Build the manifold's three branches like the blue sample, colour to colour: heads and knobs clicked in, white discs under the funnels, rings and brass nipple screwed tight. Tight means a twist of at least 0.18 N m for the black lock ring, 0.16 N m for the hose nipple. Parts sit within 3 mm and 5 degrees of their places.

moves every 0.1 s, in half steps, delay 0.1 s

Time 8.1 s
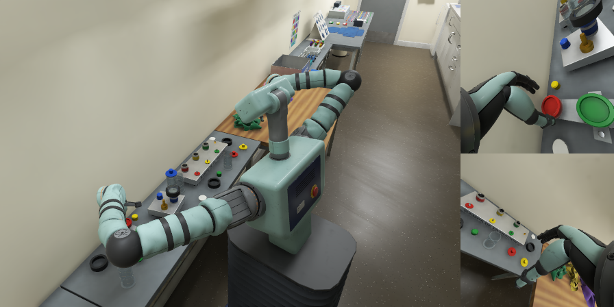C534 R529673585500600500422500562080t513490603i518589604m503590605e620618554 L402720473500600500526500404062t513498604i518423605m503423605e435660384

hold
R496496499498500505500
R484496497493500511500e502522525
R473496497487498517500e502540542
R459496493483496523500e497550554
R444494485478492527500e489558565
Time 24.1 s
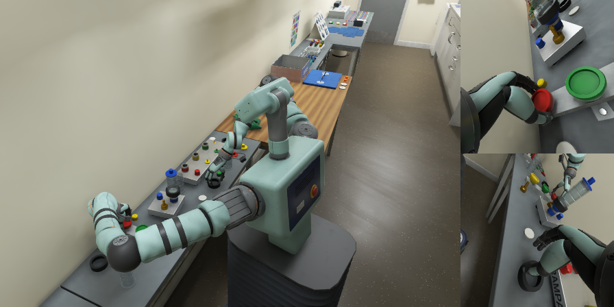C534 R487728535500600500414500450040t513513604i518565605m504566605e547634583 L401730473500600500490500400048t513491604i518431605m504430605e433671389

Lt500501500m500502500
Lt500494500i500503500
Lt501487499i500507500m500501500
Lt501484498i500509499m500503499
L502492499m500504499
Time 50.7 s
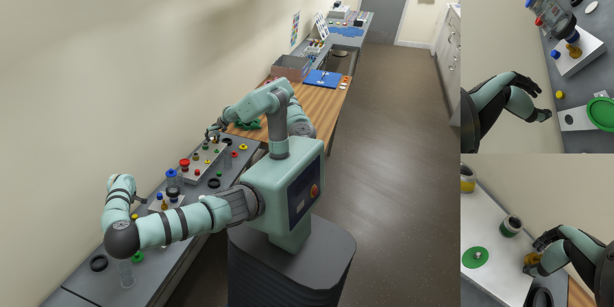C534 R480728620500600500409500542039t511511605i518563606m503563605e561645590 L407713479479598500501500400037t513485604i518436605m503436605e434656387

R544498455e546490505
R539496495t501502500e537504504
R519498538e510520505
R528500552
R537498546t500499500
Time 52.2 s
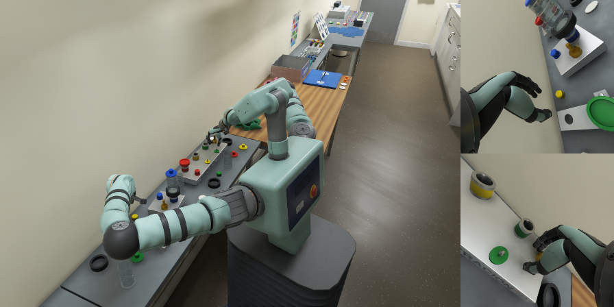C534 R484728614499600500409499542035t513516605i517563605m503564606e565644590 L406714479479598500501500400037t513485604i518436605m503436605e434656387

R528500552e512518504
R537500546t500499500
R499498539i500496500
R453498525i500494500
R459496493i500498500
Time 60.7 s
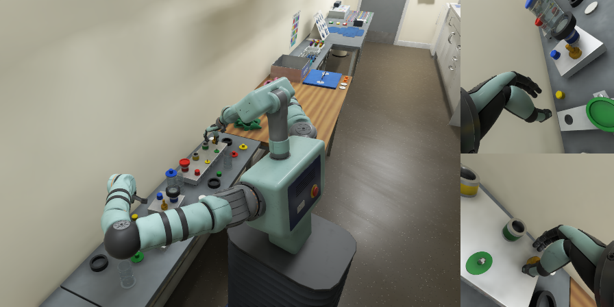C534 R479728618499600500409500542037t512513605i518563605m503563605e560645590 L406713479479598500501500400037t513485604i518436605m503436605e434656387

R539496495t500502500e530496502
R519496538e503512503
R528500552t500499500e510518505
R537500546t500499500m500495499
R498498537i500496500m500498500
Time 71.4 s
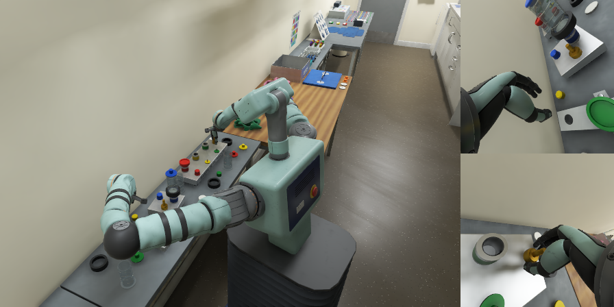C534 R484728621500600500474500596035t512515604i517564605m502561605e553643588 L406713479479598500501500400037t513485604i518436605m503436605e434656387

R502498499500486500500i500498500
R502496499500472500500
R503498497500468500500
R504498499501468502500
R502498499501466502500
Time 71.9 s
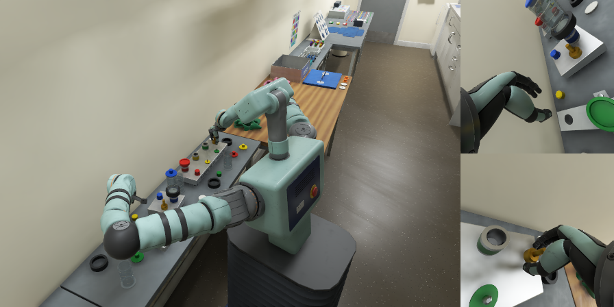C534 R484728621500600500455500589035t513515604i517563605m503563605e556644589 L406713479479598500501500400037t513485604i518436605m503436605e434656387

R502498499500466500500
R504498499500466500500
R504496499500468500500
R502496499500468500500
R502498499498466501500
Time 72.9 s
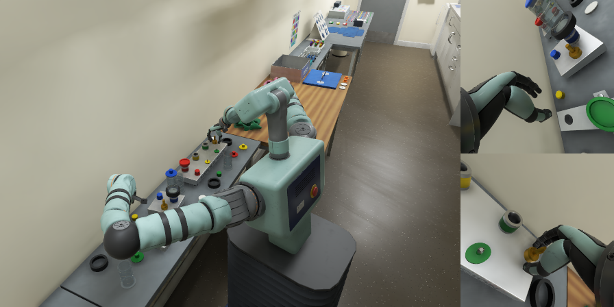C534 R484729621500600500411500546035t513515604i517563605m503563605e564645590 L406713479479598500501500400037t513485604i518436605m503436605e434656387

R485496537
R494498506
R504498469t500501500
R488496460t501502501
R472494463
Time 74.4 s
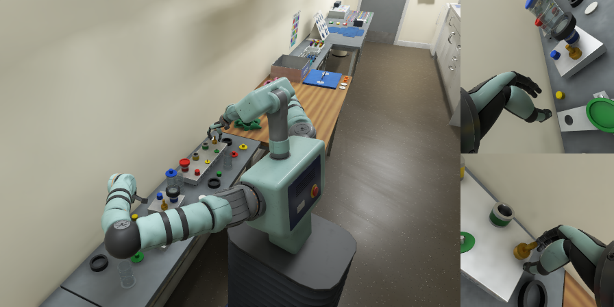C534 R483729626499600500409499542034t513515605i517563605m503563605e565649591 L407713479479598500501500400037t513485604i518436605m503436605e434656387

R486496458
R467496467t502501500
R472496480t504504500m500501500
Rt504507499e478498497
Rt502506499
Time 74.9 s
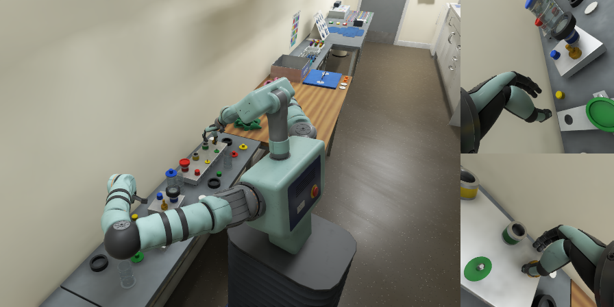C534 R478729619499600500409499542037t513513605i517563605m503563605e560647590 L407713479479598500501500400037t513485604i518436605m503436605e434656387

R502496499t500504499
R509496495t499503500
R535498473e527494503
R556498461t498501500e556490504
R540496494500500500500t499498500
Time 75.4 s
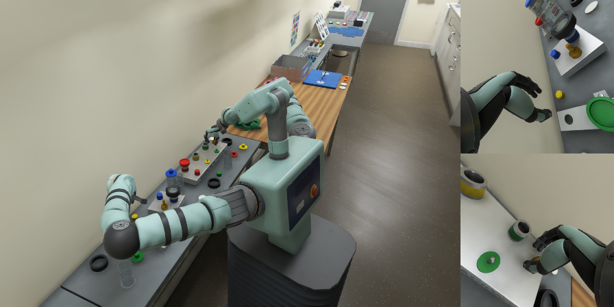C534 R482729615499600500409499542032t514518604i517563605m503564605e562645590 L406714479479598500501500400037t513485604i518436605m503436605e434656387

R519496538
R527500552m499496499
R537500546t500498500m499495499
R500498538
R453496525i500496500
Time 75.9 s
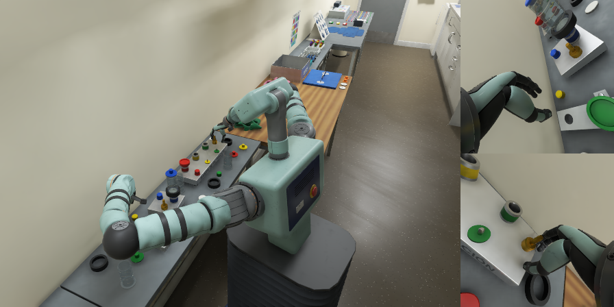C534 R489729624500600500409499542035t513516604i518565605m503563605e569647591 L406714479479598500501500400037t513485604i518436605m503436605e434656387

R459498493i500499500m500500501
R487498462e481478494
R484494459m500501500
R472494463
R505496458t502504500e499488498
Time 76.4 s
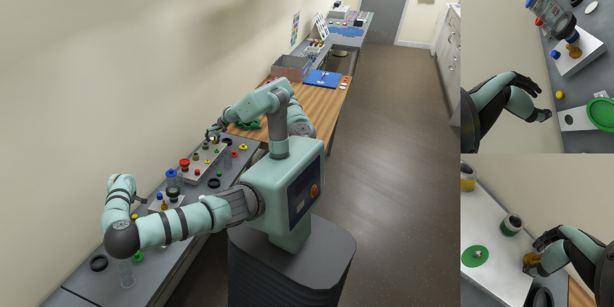C534 R481729620500600500409499542039t511511604i518563605m503563605e562646590 L407713479479598500501500400037t513485604i518436605m503436605e434656387

R544498457t501505500e543488502
R539496495t500502500
R519496538
R528500552m500497500
R540500543
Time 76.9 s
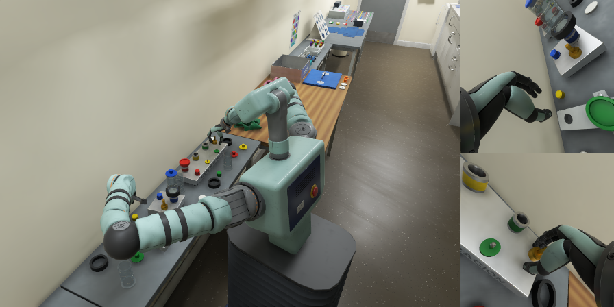C534 R486728619499600500409499541037t513516604i518564605m504566605e566645590 L406713479479598500501500400037t513485604i518436605m503436605e434656387

R517498518m500498500
R485494493i500495500
R471492483i500497500
R473496484t500502500i500499500m500497500
R486498490t500504500i501500500m500495500
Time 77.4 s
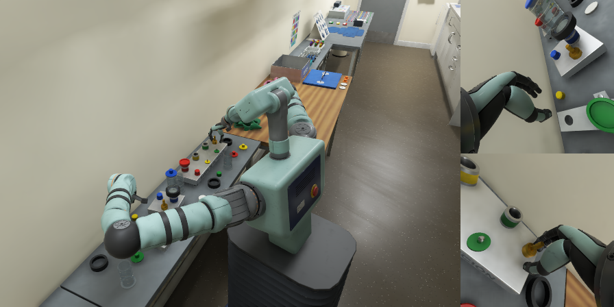C534 R485728622499600500409499542034t513516604i517563605m504563605e567646591 L407713479479598500501500400037t513485604i518436605m503436605e434656387

Ri500501500m500495500
R502498499t500504500i500501500m500495500
Rt500503500m500495500
Rt500503500m500495500
Rt500501500m500495500
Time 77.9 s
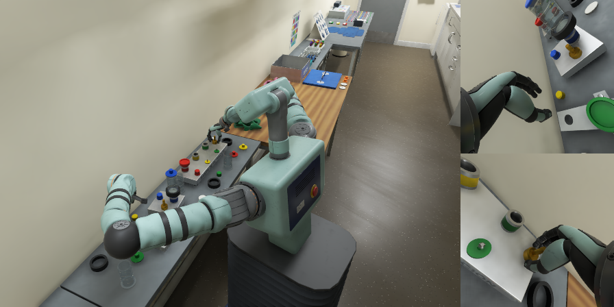C534 R484729621499600500409499542026t513520604i518564605m504555605e565646591 L407713479479598500501500400037t513485604i518436605m503436605e434656387

Rt500499500m500494500
Rt500506499i500495499m500498499
Rt501519495i500487498m500495497
R503498497t502522493i500486497m500495496
Rt502521493i500489497m500493497
Rt502523491i499489496m501492496
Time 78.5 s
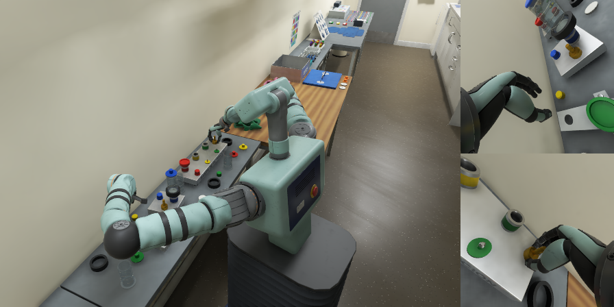C534 R484729621499600500409499542019t513523604i518557605m503553605e565646591 L407713479479598500501500400037t513485604i518436605m503436605e434656387

R499496498500502500500t503527488i499485495m501490496
R499496498500514500500t503530486i499483494m501489495
R499496496500526500500t503532485i499482494e484492497
R499496496500532500500
R499496498500534500500
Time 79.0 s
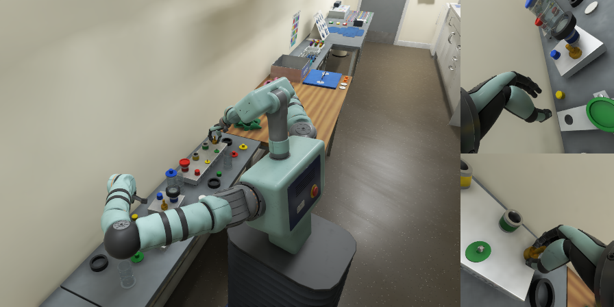C534 R484729621500600500414500550017t512524604i518556604m504553605e564645590 L407713479479598500501500400037t513485604i518436605m503436605e434656387

R499496498500534500500
R500496500500534500500t508532485i500484494
R500496500500534500500
R500496500500534500500t511532484m500488494
R500496500500534500500
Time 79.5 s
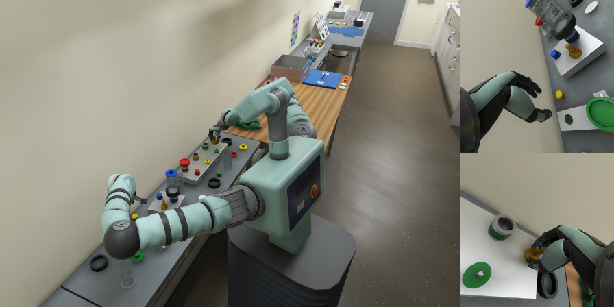C534 R484729621500600500433500575017t508524604i519555604m504553605e561644590 L406713479479598500501500400037t513485604i518436605m503436605e434656387

R500494500502532499500
R501494502502520499500
R501494502500508500500t513532484
hold
hold
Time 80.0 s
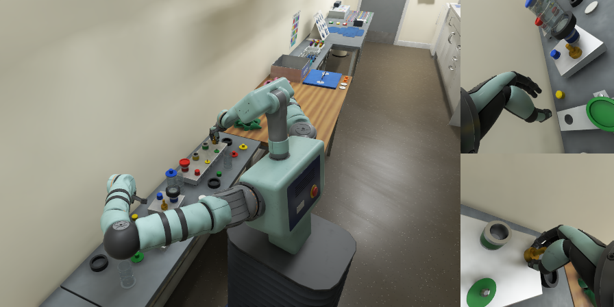C534 R484729621500600501450500587016t507524603i519554604m503553605e558644589 L406713479479598500501500400037t513485604i518436605m503436605e434656387

Rt508518495i498492498m500494498
R500492500t499500500i500499500m500500501
Rt500499500i500501500m500501500
Rt500499500i500501500m500502500
Rt501500499i500502500m500502499
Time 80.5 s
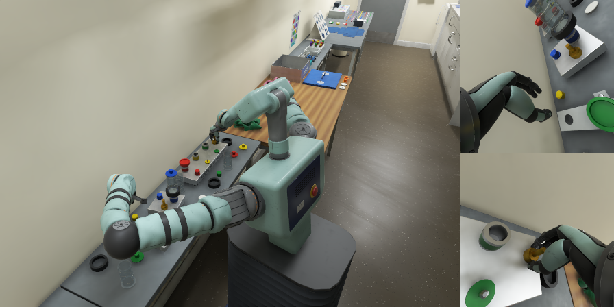C534 R484729621500600500451500587020t506521604i519555604m503554605e558644589 L406713479479598500501500400037t513485604i518436605m503436605e434656387

Rt501499500i500503500m500503500
Rt503493500i500508501m500508500
Rt506493501i499507501
hold
R502494499t503499500i499500500 L501500502
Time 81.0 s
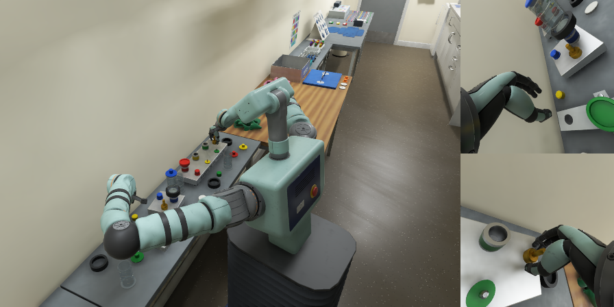C534 R484728621500600500451500587035t510515604i519563605m503561605e558644589 L406713479479598500501500400037t513485604i518436605m503436605e434656387

R502474499t501501500 L501516516
R504450499t501500500i499500500m500502500 L501534534
R501432497e514464491 L502546542
R505424496500498500500i500501500 L502550542e478538548
R528436476500496500500 L502540531
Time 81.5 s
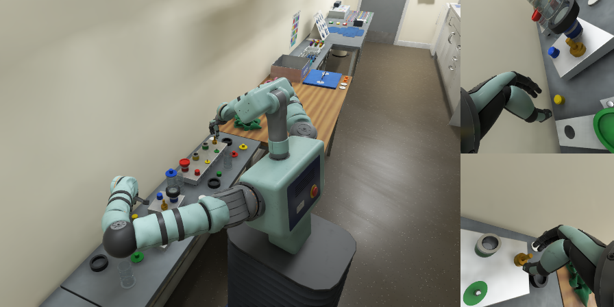C534 R484717621500600501451499587036t513514604i517563605m503564605e561639588 L406722487480598500501500400037t513485604i518436605m503436605e431662393

R552456455500496500500 L502526518
R565484444500494500500 L504512505
R566508441 L504500501
R555526451497496499500
R542534462497496499500
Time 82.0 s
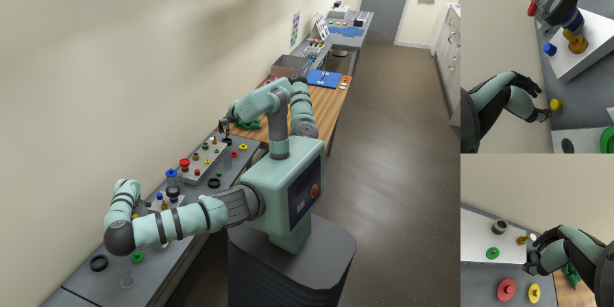C534 R498712608499600501447499585037t513514604i518564605m503564605e577634587 L406728490479598500501500400037t513485604i518436605m503436605e429666397

R527530474
R518522483500498500500
R510510492
hold
hold
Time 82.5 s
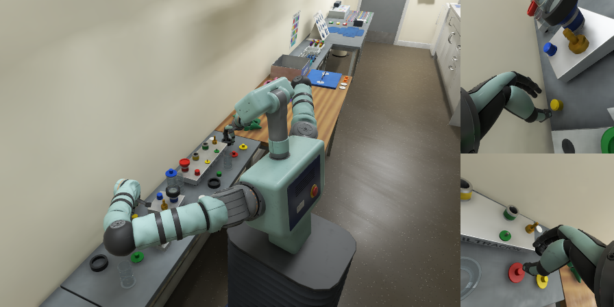C534 R503718604499600501445499584037t513514604i518564605m503564605e581636588 L406728490479598500501500400037t513485604i518436605m503436605e429667397

hold
hold
hold
L501498497
L499498498
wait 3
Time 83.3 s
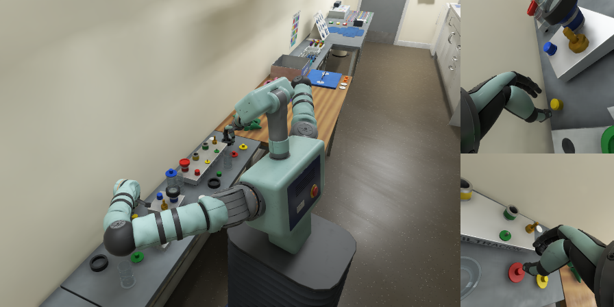C534 R503718604500600500445499584037t513514604i518564605m503564605e581636588 L406728490479598500501500400037t513485604i518436605m503436605e429667397

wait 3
L501516497500506500500
L501536497500510500500
L501540497500508500500
L501534497t500497500i500502500m500503500
L501522497t500495500i500505500m500505500
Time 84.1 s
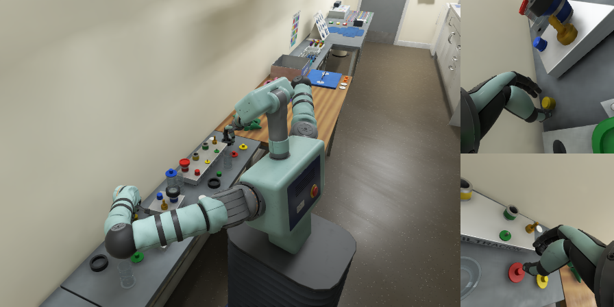C534 R503718604500600500445499584037t513514604i518564605m503564605e581636588 L406735490480598501495500400037t513485604i518436605m503436605e429670398

L502508499m500505500
L502502499t500496500i500504500m500505500
Lt500496500i500504500m500505500
Lt500496500i500504500m500505500
Lt500496500i500504500m500505500
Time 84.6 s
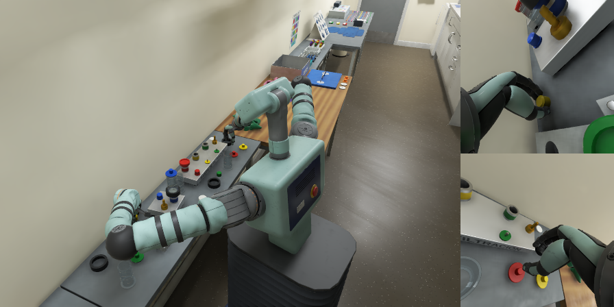C534 R503718604500600500445499584037t513514604i518564605m503564605e581636588 L406738490479598501495500400024t513479604i518442605m503444605e429672399

Lt500496500i500504500m500505500
Lt500498500i500505500m500505500
Lt500499500i499500500m500501500
Lt500495499i500502499m500501499
L504492499t501490497i500504498m500502498
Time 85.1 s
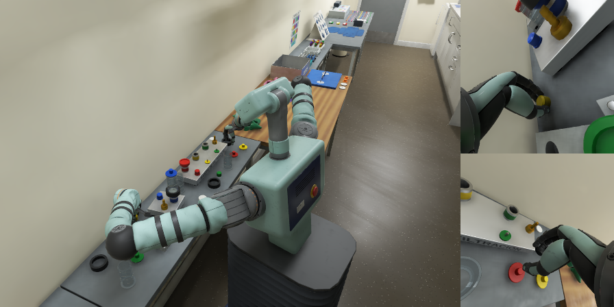C534 R503718604500600500445499584037t513514604i518564605m503564605e581636588 L406738490479598501495500400019t513478605i518446605m503448606e429672399

L508470506t501488497i500506498m500504498
L517446518500502500500
L535438539500506500500i499507498
L553440560500508500500
L560440570500510500500
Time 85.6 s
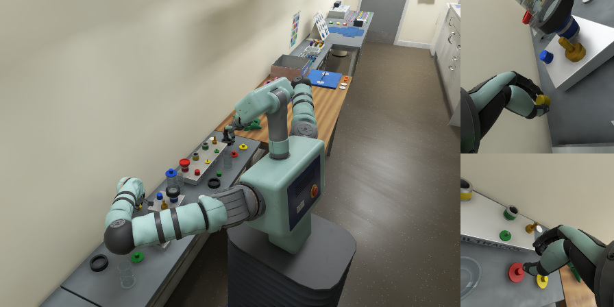C534 R503718604500600501445499584037t513514604i518564605m503564605e581636588 L411727496479598501493500400017t513476604i518446605m503448605e428669401

R502498499 L562440570500510500500
L562440570500510500500
L562440570502510499500
L560442570502510499500
L560444570500510500500
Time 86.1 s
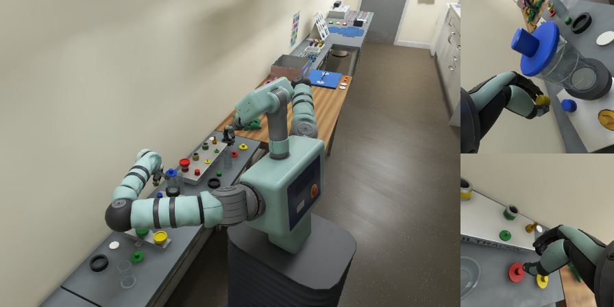C534 R503718604500600500445499584037t513514604i518564605m503564605e581636588 L427712516480598503483500401017t513476604i517446605m503448605e424666417

L563450573500510500500
L567462576502510499500
L569478578502510499500
L569494578502510499500
L567510578503510501500e528506592
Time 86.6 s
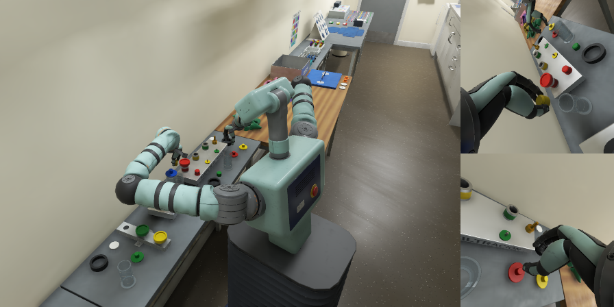C534 R503718604500600500445499584037t513514604i518564605m503564605e581636588 L445702538480598505474500403017t513476604i517446605m503448605e425662441

L567522578501510502500
L567528576500510500500
L567530576502510499500
L566532575504510501500t499490497
L563530573503510501500
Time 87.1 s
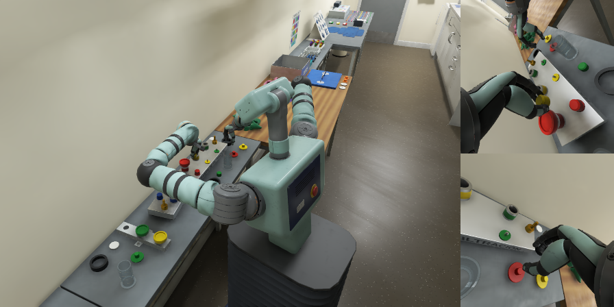C534 R503718604500600500445499584037t513514604i518564605m503564605e582637588 L463710560481598506465499406017t513476604i517446605m503448605e435665465

L557530567502510499500
L549530555502508499500
L531528536
L516524516503502501500
L505514502
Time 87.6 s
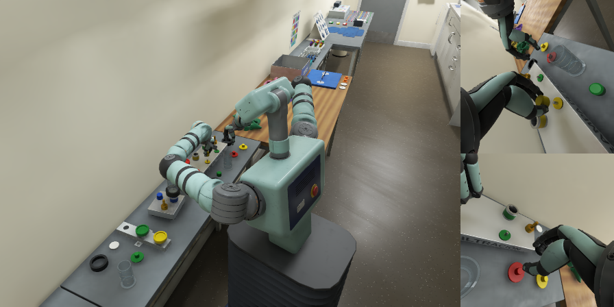C534 R503718604499600500445499584037t513514604i518564605m503564605e581637588 L476719576481598508459499409016t512476604i517446605m503448605e450671482

hold
L499498496502500499500
hold
hold
Lt502490498
hold
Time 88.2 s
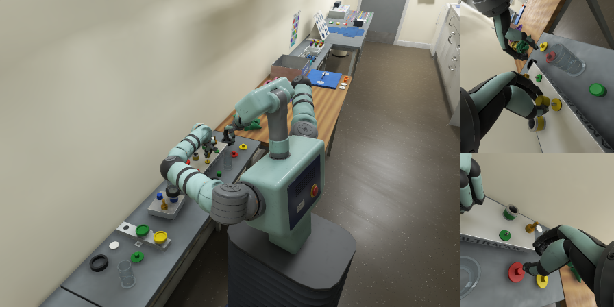C534 R503718604500600500445499584037t513514604i518564605m503564605e581637588 L476720576481598509458500409016t512476604i517446605m503448605e451673482

hold
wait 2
L501496496
hold
hold
L500510494
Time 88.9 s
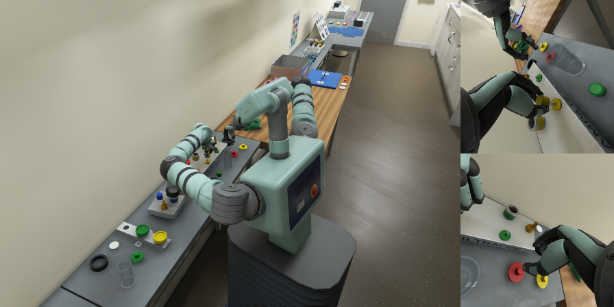C534 R503718604500600500445499584037t513514604i518564605m503564605e581637588 L476720576481598509458500409017t512476604i517446605m503448605e450673482

L499522492
L500526494
L501522496
L501510496
L501500496
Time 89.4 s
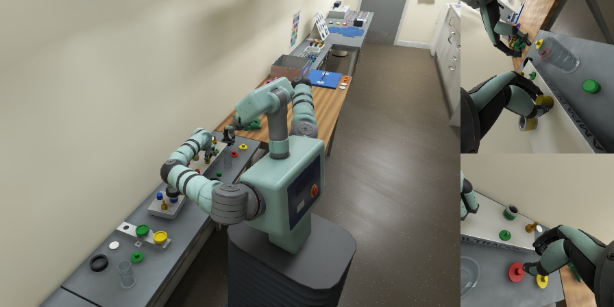C534 R503718604500600500445499584037t513514604i518564605m503564605e581637588 L476726575481598509458500409016t512476604i517446605m503448605e451676481

hold
hold
L501498496t502481493i500512496m501507497
L501502496t504470486i499520492m501511495
L501506496t504466482i499523490m501512494
L501508497i499524490m500513494
